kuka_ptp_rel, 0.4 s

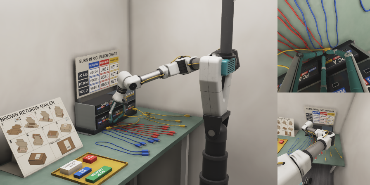R joints 77 35 -95 89 62 -65 29, 719 -159 58, 33 3 -95, 80 53 29, 13, tips 0 -11 199, 15 9 199, -10 5 199. Torso joints 417. Base. Camera -510 1583 781, 50 -83 -25, -86 -51 0

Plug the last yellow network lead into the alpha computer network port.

PTP_REL {A1 0.14, A2 0.91, A3 0.07, A4 1.82, A5 -0.30, A6 -0.54, A7 0.80}
GRIP(16.7)
